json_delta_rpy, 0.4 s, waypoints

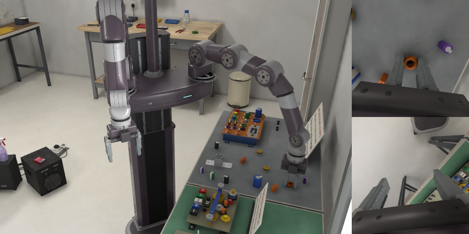R 321 -260 245, 0 0 -100, 0 100 0, 94. L 492 387 19, -1 0 -100, 76 65 0, 28. Base. Camera 1322 -489 938, -81 35 -47, 40 91 -1

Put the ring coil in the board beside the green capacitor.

{"right": {"position": {"x": 0.1, "y": 0.3, "z": 0.1}, "rotation": {"roll": 0.0, "pitch": -0.1, "yaw": 0.0}}, "left": {"position": {"x": -9.0, "y": 1.8, "z": 48.3}, "rotation": {"roll": -0.4, "pitch": -0.4, "yaw": 0.2}, "grip": 0.00}, "base": {"forward": 0.0, "left": -0.1, "turn_left": 0.0}}
